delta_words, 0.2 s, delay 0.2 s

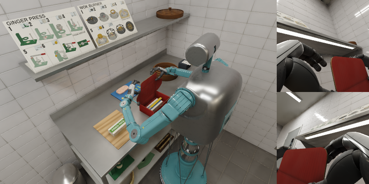R 96 762 1162, -72 36 -59, -52 -85 10, 56, tips 15 11 124, 21 82 126, 4 82 126. L -39 760 1016, 53 37 76, 15 84 -51, 56, tips 15 -11 125, 22 -82 126, 4 -82 125. Base. Camera 1027, -4 62 78, 100 6 0

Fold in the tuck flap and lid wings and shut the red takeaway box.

R right 2 down 1 away 2 tipaway 1 ccw 1 open 1t500500501i500499500m500500500 L right 6 down 6 away 7 tipleft 1 open 8t499507499i500500500m500499500 B500500500
